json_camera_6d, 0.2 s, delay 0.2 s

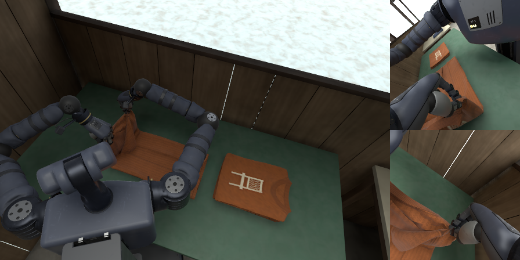R -332 -93 1138, -7 59 80, -89 -39 21, 0, tips 14 43 124, 22 52 126, 2 51 125, -13 47 121, -28 49 110. L -396 64 1014, -7 60 80, -95 -29 13, 0, tips 16 -37 125, 22 -51 126, 9 -52 125, -12 -47 121, -28 -49 109. Base. Camera 1078, 7 -60 -80
{"right": {"position": [-0.332, -0.093, 1.138], "rotation": [-0.442, 0.703, -0.557, -0.894, -0.394, 0.212], "gripper": 0.000, "thumb": [0.014, 0.043, 0.124], "index": [0.022, 0.052, 0.126], "middle": [0.002, 0.051, 0.125], "ring": [-0.013, 0.047, 0.121], "little": [-0.028, 0.049, 0.110]}, "left": {"position": [-0.396, 0.064, 1.014], "rotation": [-0.311, 0.744, -0.591, -0.948, -0.290, 0.133], "gripper": 0.000, "thumb": [0.016, -0.037, 0.125], "index": [0.022, -0.051, 0.126], "middle": [0.009, -0.052, 0.125], "ring": [-0.012, -0.047, 0.121], "little": [-0.028, -0.049, 0.109]}, "base": [0.000, 0.000, 0.000]}

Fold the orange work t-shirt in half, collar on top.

{"right": {"position": [-0.311, -0.096, 1.122], "rotation": [-0.422, 0.706, -0.569, -0.904, -0.377, 0.203], "gripper": 0.001, "thumb": [0.022, 0.086, 0.097], "index": [0.018, 0.025, 0.112], "middle": [0.005, 0.039, 0.119], "ring": [-0.013, 0.047, 0.121], "little": [-0.028, 0.049, 0.110]}, "left": {"position": [-0.375, 0.060, 0.998], "rotation": [-0.310, 0.745, -0.591, -0.948, -0.289, 0.134], "gripper": 0.000, "thumb": [0.021, -0.082, 0.097], "index": [0.018, -0.025, 0.112], "middle": [0.005, -0.039, 0.118], "ring": [-0.012, -0.048, 0.121], "little": [-0.028, -0.050, 0.109]}, "base": [0.000, 0.000, 0.000]}
